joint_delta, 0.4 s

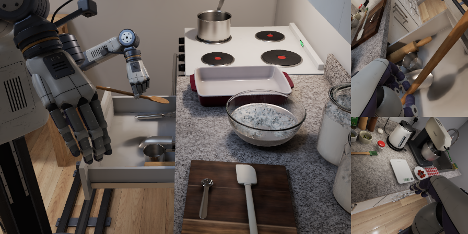R joints 122 12 -87 66 -95 90 -126, 625 -11 550, 0 0 -100, 100 0 0, 96, tips 15 -12 123, 21 106 124, 4 106 125, -13 107 122, -28 104 102. L joints -54 7 91 123 99 -102 -71, 38 492 170, 2 3 -100, -90 43 0, 1, tips 17 -35 106, 19 -56 108, 7 -45 62, -10 -43 56, -22 -42 51. Torso joints 711. Base. Camera 1110 -230 908, -64 55 -54, 66 75 -2

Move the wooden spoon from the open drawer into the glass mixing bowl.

L481506556531534515602499t501495498i501506497m500500500r500500500l500500500 B500500500
